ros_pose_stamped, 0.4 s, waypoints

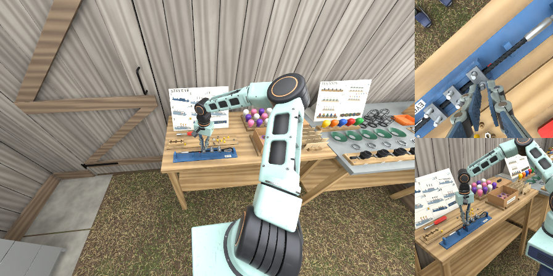R 544 82 80, 1 1 -100, 44 90 1, 12. Base. Camera -1 126 725, 68 -8 -73, -12 -99 0
pose: {position: {x: 0.5444, y: 0.0820, z: 0.0798}, orientation: {x: 0.225, y: 0.974, z: 0.005, w: 0.002}}
gripper: {position: 0.0125}
base: {forward: 0.0000, left: 0.0000, turn_left: 0.000}

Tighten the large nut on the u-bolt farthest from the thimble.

pose: {position: {x: 0.5419, y: 0.0790, z: 0.0807}, orientation: {x: 0.488, y: 0.873, z: 0.003, w: 0.003}}
gripper: {position: 0.0086}
